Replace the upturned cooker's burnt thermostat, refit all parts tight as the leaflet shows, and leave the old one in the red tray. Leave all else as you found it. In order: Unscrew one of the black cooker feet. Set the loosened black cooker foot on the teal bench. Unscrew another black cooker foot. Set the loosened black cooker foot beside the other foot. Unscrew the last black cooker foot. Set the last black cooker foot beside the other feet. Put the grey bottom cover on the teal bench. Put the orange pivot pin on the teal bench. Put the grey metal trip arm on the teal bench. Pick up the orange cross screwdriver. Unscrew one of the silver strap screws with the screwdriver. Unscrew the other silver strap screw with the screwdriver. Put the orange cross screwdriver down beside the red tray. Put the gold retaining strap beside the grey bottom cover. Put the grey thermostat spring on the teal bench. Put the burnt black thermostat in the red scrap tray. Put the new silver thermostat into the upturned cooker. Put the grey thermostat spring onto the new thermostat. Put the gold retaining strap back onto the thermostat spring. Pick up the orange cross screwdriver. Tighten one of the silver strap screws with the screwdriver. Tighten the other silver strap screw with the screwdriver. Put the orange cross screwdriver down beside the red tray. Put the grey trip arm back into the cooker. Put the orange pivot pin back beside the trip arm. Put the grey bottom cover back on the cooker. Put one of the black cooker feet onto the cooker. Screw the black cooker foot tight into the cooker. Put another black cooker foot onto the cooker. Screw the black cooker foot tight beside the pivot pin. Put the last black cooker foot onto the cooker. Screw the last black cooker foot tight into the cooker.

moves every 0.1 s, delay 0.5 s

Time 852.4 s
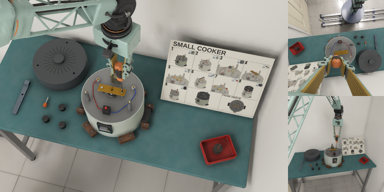C564 R479757397498600499414499551032e405619326

R500495500500497500500
R499495500500484500500
R499497500500469500500
R499499500500461500500
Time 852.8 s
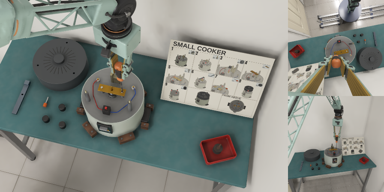C564 R479757397498600499415499553032e405619325

R499499501500460500500
R498499500500460500500
R498500500500460500500
R498500499500461500500
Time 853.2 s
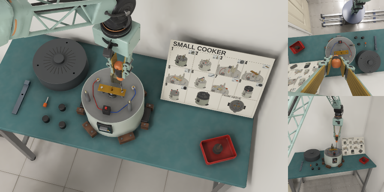C564 R479756397498600499408499539032e404619325

R499500499500461500500
R499500499500460500500
R499500499499460500500
R499499499499460500500
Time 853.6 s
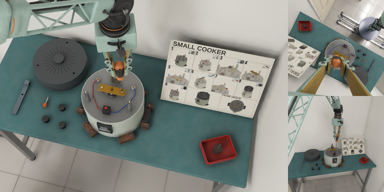C564 R479756397499600498402499480032e403618325

R499499499500460500500
R500500499500460500500
R500500499500460500500
R500500499500460500500
